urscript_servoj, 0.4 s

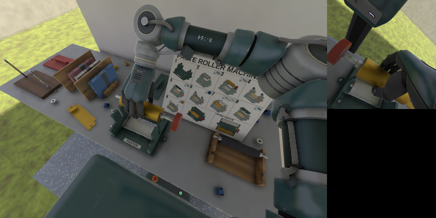R joints 100 -3 -86 91 -43 90 96, 285 174 225, -1 -1 -100, -100 0 1, 43, tips 16 18 124, 20 76 125, 4 76 126, -12 76 122, -27 72 109. Torso joints 637. Base. Head 25 57. Camera 115 30 547, 50 23 -84, 43 -90 0
servoj([1.7408, -0.0453, -1.5002, 1.5903, -0.7489, 1.5759, 1.6692])
rq_move(140)
set_thumb([0.016, 0.018, 0.124])
set_index([0.020, 0.076, 0.125])
set_middle([0.004, 0.076, 0.126])
set_ring([-0.012, 0.076, 0.122])
set_little([-0.027, 0.072, 0.109])
set_torso([0.637])
set_base([0.000, 0.000, 0.0000])
set_head([0.4401, 0.9886])

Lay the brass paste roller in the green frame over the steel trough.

servoj([1.6955, -0.1507, -1.5516, 1.4897, -0.7995, 1.5355, 1.6331])
rq_move(179)
set_thumb([0.015, 0.052, 0.114])
set_index([0.020, 0.057, 0.121])
set_middle([0.004, 0.065, 0.123])
set_ring([-0.013, 0.071, 0.121])
set_base([0.000, 0.000, -0.0001])
